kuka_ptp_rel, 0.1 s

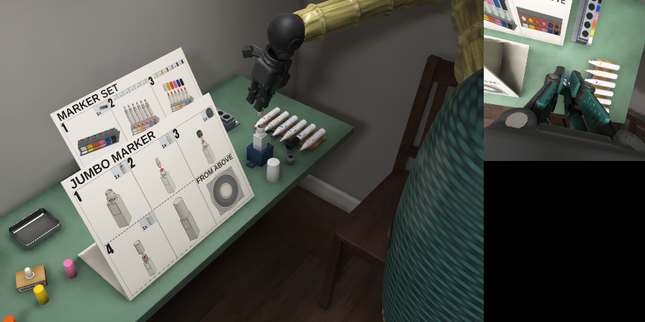R joints 141 84 34 132 -109 -77 -106, 573 -458 203, 31 -14 -94, -43 -90 -1, 12. Torso joints 692. Camera 249 576 933, 25 -71 -66, -94 -34 0

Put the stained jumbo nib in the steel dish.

PTP_REL {A1 1.11, A2 -1.88, A3 1.05, A4 -0.06, A5 2.73, A6 -0.44, A7 -0.31}
GRIP(0.2)
